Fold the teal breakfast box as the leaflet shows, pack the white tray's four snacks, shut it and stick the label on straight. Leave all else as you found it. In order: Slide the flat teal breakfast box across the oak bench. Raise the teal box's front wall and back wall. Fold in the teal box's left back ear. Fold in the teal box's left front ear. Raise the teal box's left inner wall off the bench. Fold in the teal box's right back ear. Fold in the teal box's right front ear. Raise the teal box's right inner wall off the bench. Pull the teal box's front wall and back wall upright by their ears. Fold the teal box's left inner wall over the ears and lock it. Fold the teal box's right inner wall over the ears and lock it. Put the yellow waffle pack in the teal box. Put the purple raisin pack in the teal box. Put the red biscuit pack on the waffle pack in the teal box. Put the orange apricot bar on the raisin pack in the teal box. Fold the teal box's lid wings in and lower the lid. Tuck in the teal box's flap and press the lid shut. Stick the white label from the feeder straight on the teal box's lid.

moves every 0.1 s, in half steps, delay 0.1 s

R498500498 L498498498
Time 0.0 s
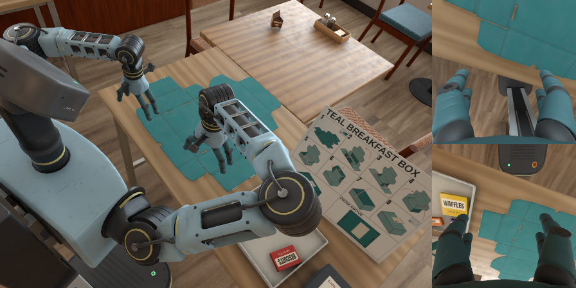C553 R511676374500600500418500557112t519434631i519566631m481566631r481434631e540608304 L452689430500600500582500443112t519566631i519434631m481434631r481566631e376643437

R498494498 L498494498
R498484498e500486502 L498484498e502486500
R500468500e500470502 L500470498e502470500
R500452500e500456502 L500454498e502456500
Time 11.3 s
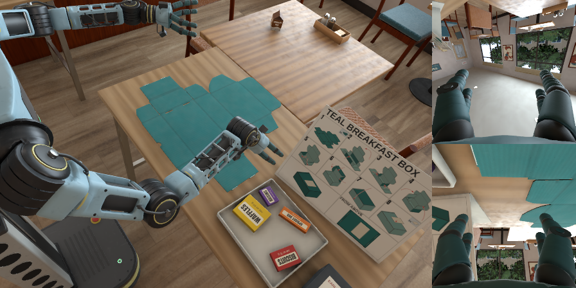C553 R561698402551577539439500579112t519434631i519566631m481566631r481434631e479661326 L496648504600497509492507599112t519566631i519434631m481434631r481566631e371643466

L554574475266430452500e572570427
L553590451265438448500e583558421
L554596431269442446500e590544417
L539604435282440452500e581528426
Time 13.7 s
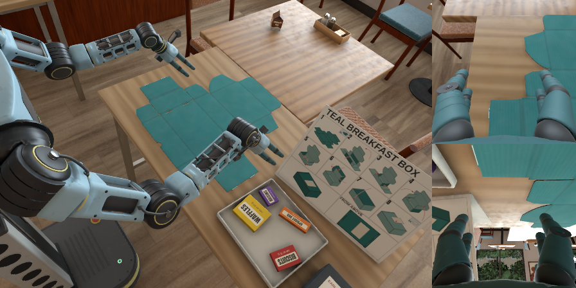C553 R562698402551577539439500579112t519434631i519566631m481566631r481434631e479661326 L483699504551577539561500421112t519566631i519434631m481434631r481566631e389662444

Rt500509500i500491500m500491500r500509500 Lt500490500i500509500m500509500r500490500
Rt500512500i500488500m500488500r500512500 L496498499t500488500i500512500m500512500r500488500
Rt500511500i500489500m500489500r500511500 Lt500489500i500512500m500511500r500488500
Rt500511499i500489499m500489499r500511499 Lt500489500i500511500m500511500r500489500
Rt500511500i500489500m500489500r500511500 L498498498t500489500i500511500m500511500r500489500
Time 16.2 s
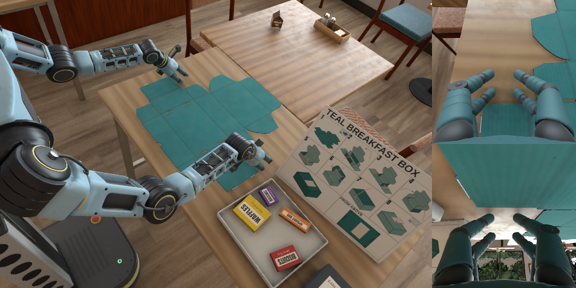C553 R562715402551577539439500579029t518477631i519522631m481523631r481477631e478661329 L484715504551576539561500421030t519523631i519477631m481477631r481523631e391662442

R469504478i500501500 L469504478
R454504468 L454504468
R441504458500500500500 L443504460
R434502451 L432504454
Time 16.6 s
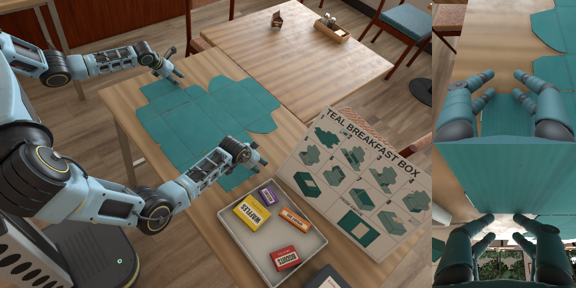C553 R557715398551576539439500579029t518477631i519522631m481523631r481477631e475665324 L479715500551576539561499421030t519523631i519477631m481477631r481523631e386666440

R428502448i500501500 L426504450m500499501e416534479
R427502446 L424504447r500501500
R425502445e449528432 L425504445
R424504447 L426504448
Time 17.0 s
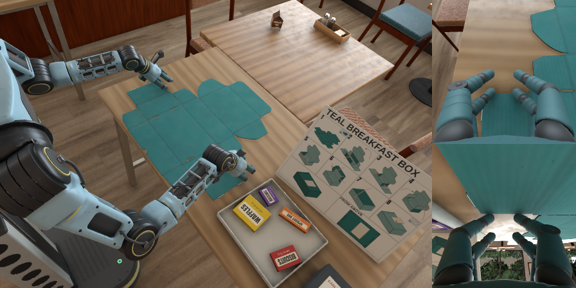C553 R545715390552576539439500579030t518477631i519523631m481523631r481477631e468671312 L467715492551576539561500421030t519523631i519477631m481477631r481523631e372672436

R428502448 L428504450
R435502455i500501501 L435504455
R445502460 L445504460
R460502470t501500500 L458504470
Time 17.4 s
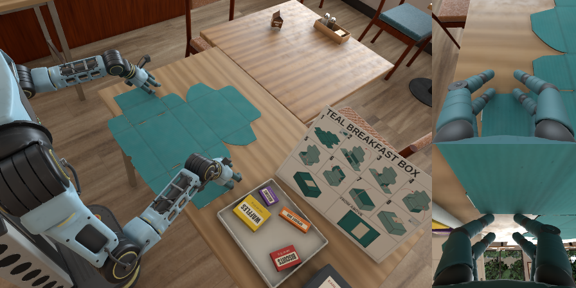C553 R532715381551576540439500579030t518477631i519523631m481523631r481477631e458675298 L454715483551576539561500421030t519523631i519477631m481477631r481523631e356676430

R470502480 L470504480
R483492490 L484498488
R493478495 L493488495m500500499
R500446500 L498468500e496494512
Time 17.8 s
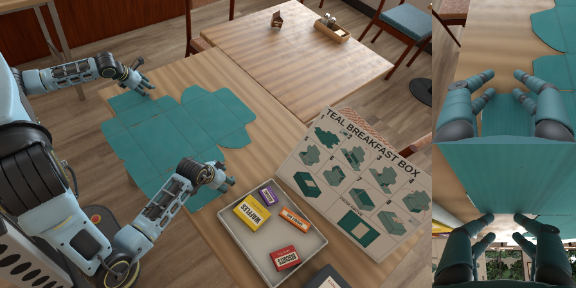C553 R529714379551576539439500579030t519477631i519524632m481523631r481477631e455675295 L451715481551577539561500421030t519523631i519477631m481477631r481523631e353676428

R504412501502500502500 L502442502e501492520
R487404490512496516500t499500500i500499499 L498424498492504499500
R464420471526490534500e501486460 L489414490482506498500m500500501
R439450455538484548500e480486439 L477430479468512498500
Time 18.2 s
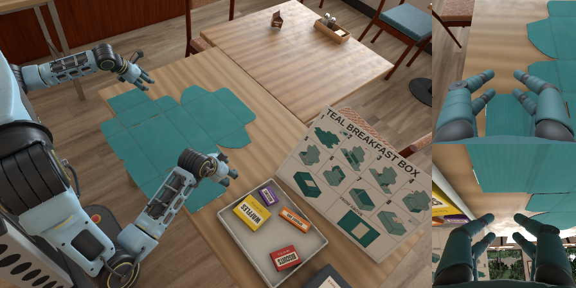C553 R528702378547577542439494579030t519477631i519523631m481523631r481477631e458674294 L451706481551577537560498420030t519523631i519477631m481477630r481523631e352675431

R429474446543482554500e463486430 L464456465456516498500
R425492443547480559500e454486435 L453480457448520499500
R423500441547480559500e451488445 L450494455444520498500
R423502443548480561500e447494458 L450500455442520498500
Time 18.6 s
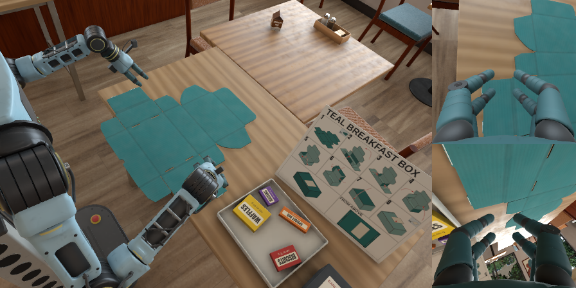C553 R516698370517574565439456566030t518477631i519523631m481523631r481477631e453671283 L445699475555583512553477418030t519523631i519477631m481477631r481523631e349673435

R423502441547482559500e449498471 L450502455442520498500
R423502443548482559500e452502483 L450502455442520496500
R423502443548482559500e457504492 L448502455442520496500
R421504443548480561500e462506501 L448502455442520498500
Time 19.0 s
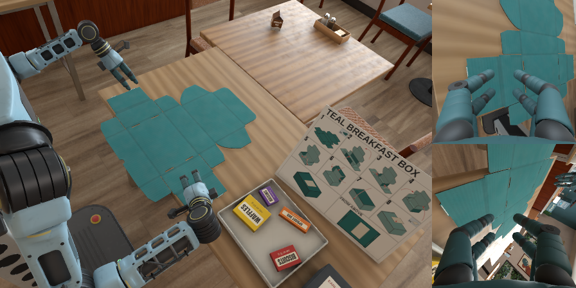C553 R502698361487554583454422543030t518477631i519523631m481523631r481477631e444671277 L437699466555580478543450425030t519523631i519477631m481477631r481523631e346672435

R421506443548480561500 L448502455442522498500
R421520445547480559500 L450504455442522498500
R420536449547482559500 L450504453442520496500
R432566463538484548500 L454504455446518497500e491492509
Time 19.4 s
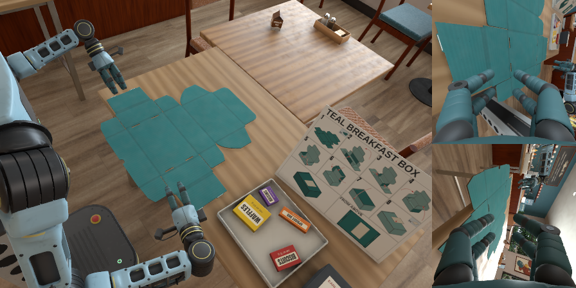C553 R488699352464521591482403515030t518477631i519523631m481523631r481477631e437672278 L428699458552567447534427441030t519523631i519477631m481477631r481523631e345672435

R450592481526490532500 L457504460452518497500e484486516
R468594496512494516500 L466504469462514499500e483484520
R482576502 L475502478472510500500e488488516
R492546501500498502500 L486500486484506500500e492492511
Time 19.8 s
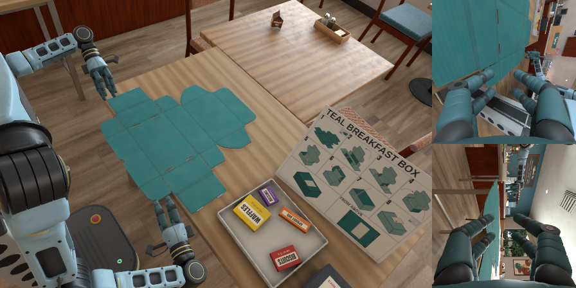C553 R480712349457499590500400499030t518477631i519523631m481523631r481477631e439674284 L421700451547549426528413460030t519523631i519477631m481477631r481523631e343670437

R496522499
hold
hold
L498500500
hold
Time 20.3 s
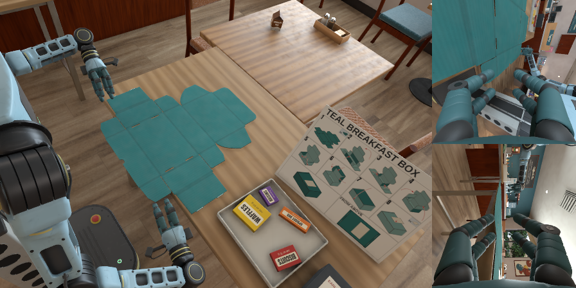C553 R480716349456499590500400500030t518477631i519523631m481523631r481477631e441675286 L420699450545545423527411464030t519523631i519477631m481477631r481523631e342669438

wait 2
L498500498
R500500500
hold
L500500500
R498500498
hold
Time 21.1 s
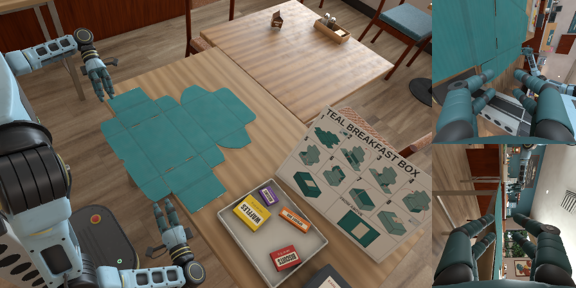C553 R480717349456500590500400500030t518477631i519523631m481523631r481477631e441675286 L420700450545545423527411464030t519523631i519477631m481477631r481523631e342669438

R498500500 L498500498
R497504504
R497512510
R496522518
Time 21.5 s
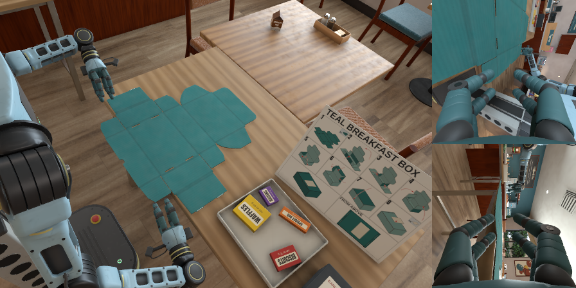C553 R480717349456500590500400500030t518477631i519523631m481523631r481477631e441675286 L420700450545545423527411464030t519523631i519477631m481477631r481523631e342669438

R492528529500500498500
R478524543
R464514554
R455506561
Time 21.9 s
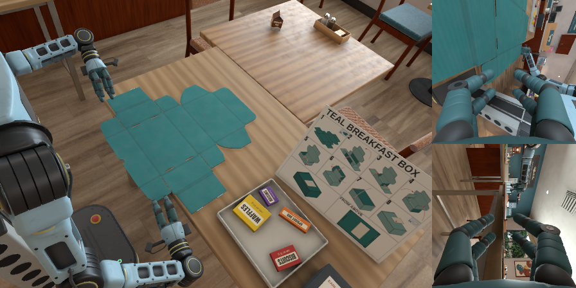C553 R477722356456500590500400499030t518477631i519523631m481523631r481477631e441677291 L420700450545545423528411464030t519523631i519477631m481477631r481523631e342669438

R451500560
R452500558
R458498553
R469500538
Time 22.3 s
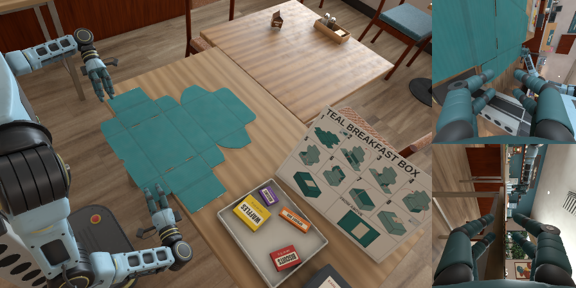C553 R470722365456500590499400500030t518477631i519523631m481523631r481477631e436678293 L420700450545545423527411464030t519523631i519477631m481477631r481523631e342669438

R478500525
hold
hold
hold
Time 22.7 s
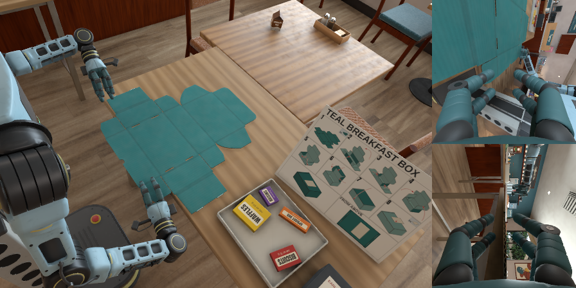C553 R466722370456500590499400500030t518477631i519523631m481523631r481477631e433679295 L420700450545545423527411464030t519523631i519477631m481477631r481523631e342669438

Rt500502500i500499500m500497500r500503500 Lt500503501i500498500m500497500r500502500
Rt500505500i500496500m500495500r500505500
Rm500495500r500505500 Li500498500
Rt500505500i500496500m500495500r500505500 Lt500501500
Rt500505500i500496500m500495500r500505500
Rt500505500i500496500m500495500r500505500
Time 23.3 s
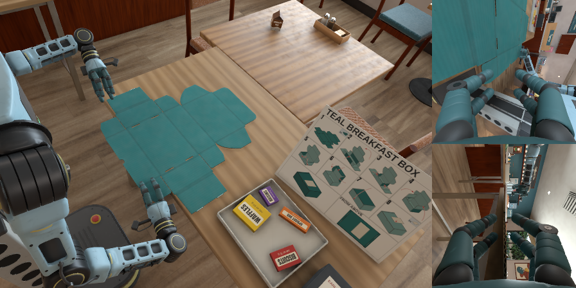C553 R466722370456500590499400500021t518482631i519519631m481518631r481482631e433679295 L420700450545545423527411464035t519526632i519475631m481474632r481525631e342669438

Rt500505500i500496500m500495500r500505500
Rt500505500i500496500m500495500r500505500
Rt500505500i500496500m500495500r500505500
Rt500505500i500496500m500495500r500505500
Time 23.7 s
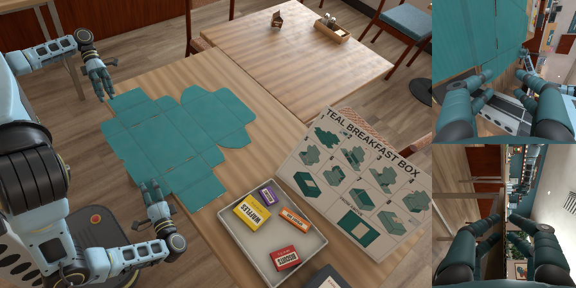C553 R466722370456500590499400500010t518489631i519514631m481512631r481488631e433679295 L420700450545545423527411464035t519526631i519475631m481474632r481525631e342669438

Rt500505500i500496500m500495500r500505500
Rt500505500i500496501m500495500r500505500
Rt500501500i500496501m500500499r500505500
Ri500496500m500500499r500500499
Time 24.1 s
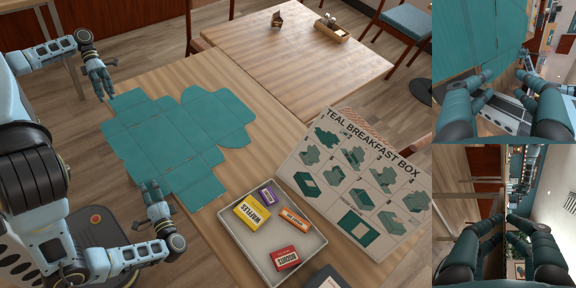C553 R466722370456500590499400500002t518493632i519511631m481509632r481492631e433679295 L420700450545545423527411464035t519526631i519475631m481474632r481525631e342669438

Rt500503499i500497499m500494498r500504499
Rt500508497i500492496m500488496r500509496
Rt500512495i500486493m500482493r500516493
Rt500512494i500485492m500482491r500517491
Ri500485492m500482491
hold
